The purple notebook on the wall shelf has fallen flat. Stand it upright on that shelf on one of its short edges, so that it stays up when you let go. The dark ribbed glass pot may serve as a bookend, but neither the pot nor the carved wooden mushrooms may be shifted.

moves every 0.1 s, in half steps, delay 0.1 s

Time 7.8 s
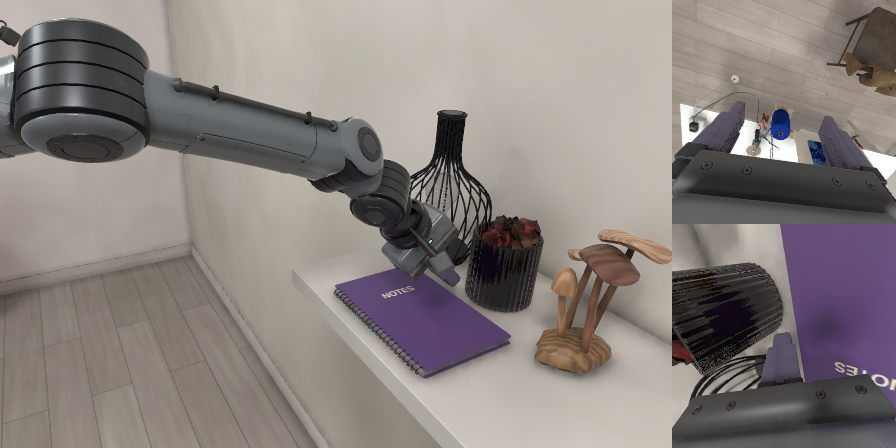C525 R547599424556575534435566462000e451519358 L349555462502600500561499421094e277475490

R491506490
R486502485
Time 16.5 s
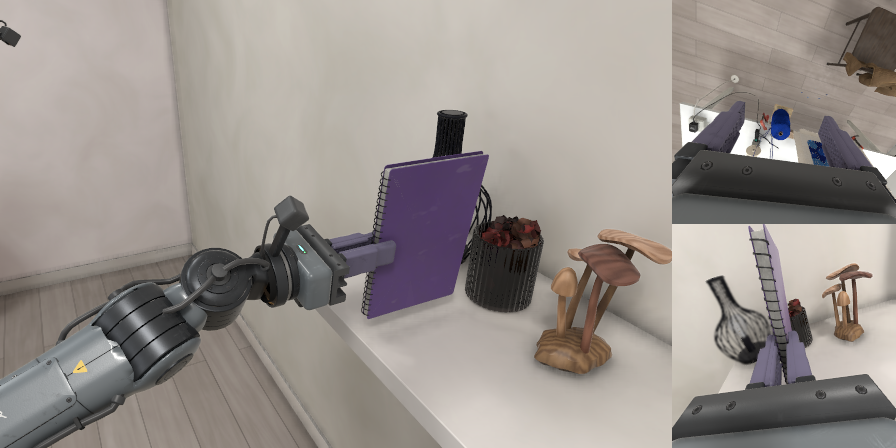C525 R519570394586500551551507414013e405593310 L349555462502600500561498421094e277476490

R502502501488500492500
R502500501
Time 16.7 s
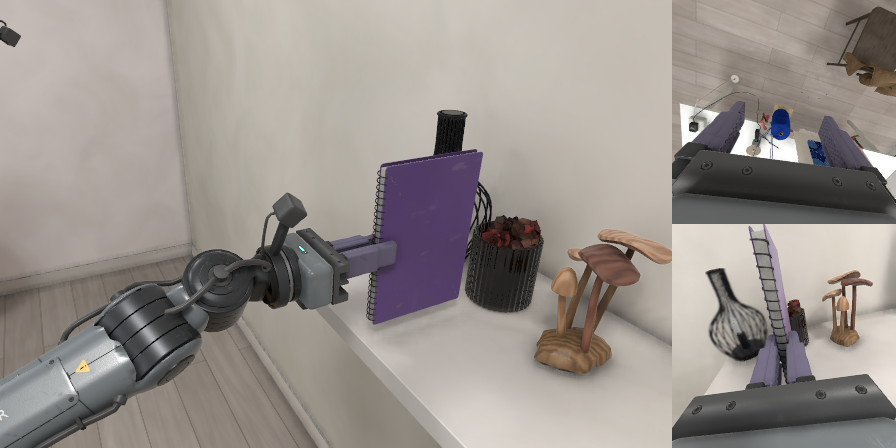C525 R519570394586501551551501414013e405592309 L349555462502600500561498421094e277476490

hold
hold
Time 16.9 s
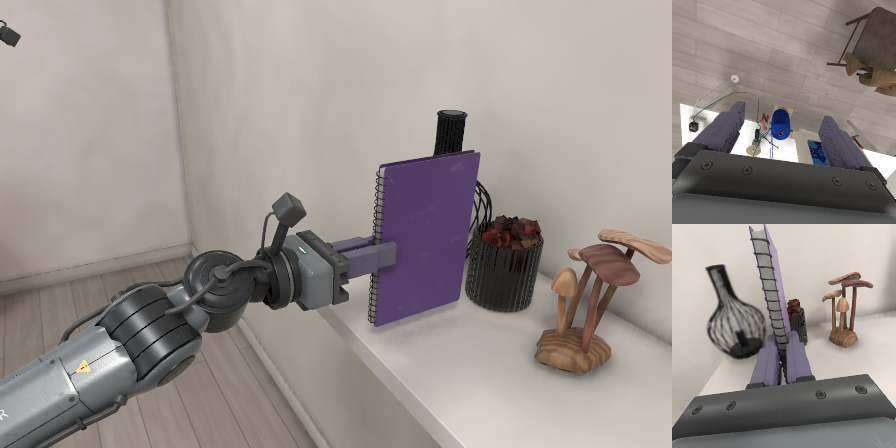C525 R519570394586501551551500414013e405592309 L349555462502600500561498421094e277476490

hold
R506504502
R509510505
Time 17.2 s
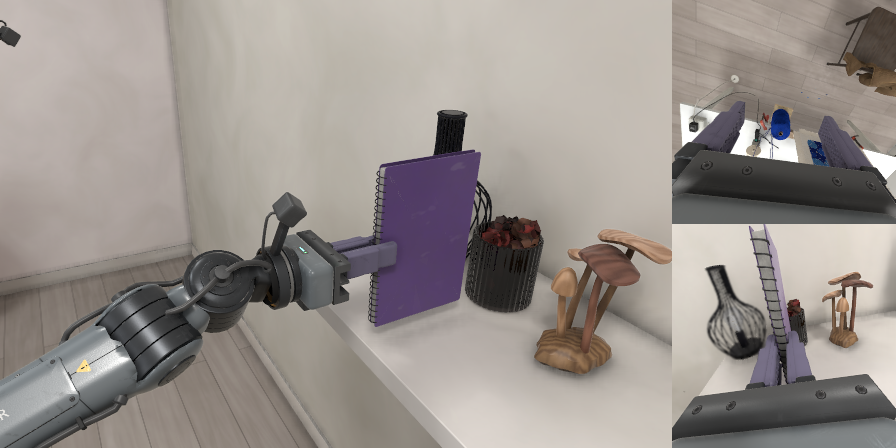C525 R519570394586501551551500414013e405592310 L349555462502600500561498421094e277476490

R510514508
R511516506
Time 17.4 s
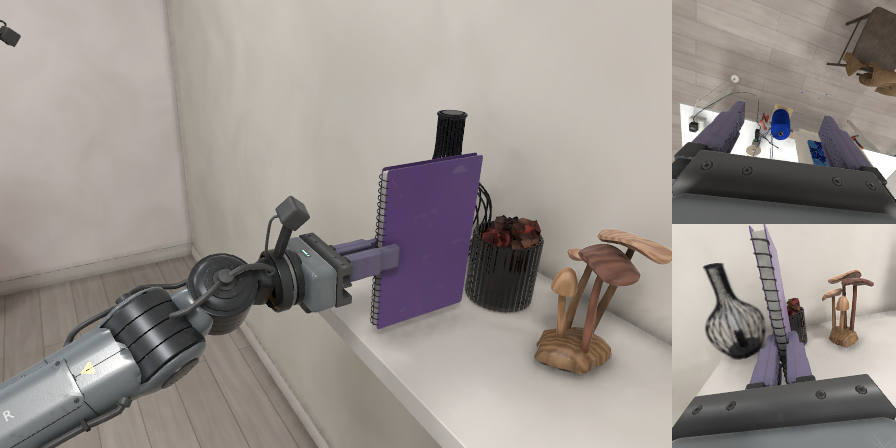C525 R520572395586501551551500414013e406592310 L349555462502600500561498421094e277476490

R508514503
R503510503
